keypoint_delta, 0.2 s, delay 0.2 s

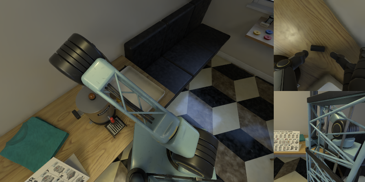R -407 852 542, -11 99 3, 3 -3 100, 71, tips 0 -49 176, 30 124 157, 0 46 178, -30 122 159. Base. Camera 924, 0 86 51, 100 0 0

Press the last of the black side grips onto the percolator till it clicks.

R494509496492500496501500505t500499500i500500500m500500500r500503497 B500500500
